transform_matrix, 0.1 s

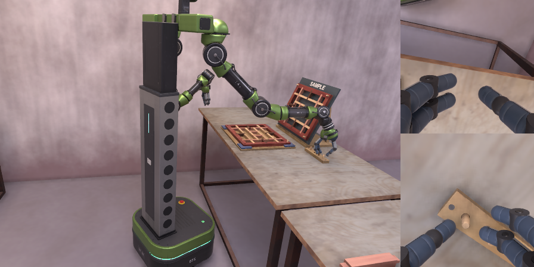R 618 -617 44, 1 6 -100, -37 93 5, 30, tips 0 -21 146, 12 34 147, -12 20 147. L 440 285 145, 14 3 -99, 28 96 7, 23, tips 0 21 145, 12 -20 147, -12 -19 146. Base. Camera -869 -1398 677, 57 75 -34, 81 -59 5
right matrix: -0.930 -0.368 0.008 0.618 -0.367 0.928 0.057 -0.617 -0.028 0.050 -0.998 0.044; gripper: 0.030; thumb: 0.000 -0.021 0.146; index: 0.012 0.034 0.147; middle: -0.012 0.020 0.147
left matrix: -0.949 0.281 0.143 0.440 0.287 0.958 0.027 0.285 -0.129 0.066 -0.989 0.145; gripper: 0.023; thumb: 0.000 0.021 0.145; index: 0.012 -0.020 0.147; middle: -0.012 -0.019 0.146
base: 0.000 0.000 0.000

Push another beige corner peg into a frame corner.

right matrix: -0.931 -0.365 0.009 0.618 -0.364 0.930 0.056 -0.617 -0.029 0.049 -0.998 0.029; index: 0.012 0.033 0.147; middle: -0.012 0.019 0.146
left matrix: -0.949 0.281 0.143 0.440 0.287 0.958 0.026 0.285 -0.130 0.066 -0.989 0.145; thumb: 0.000 0.021 0.146; index: 0.012 -0.019 0.147
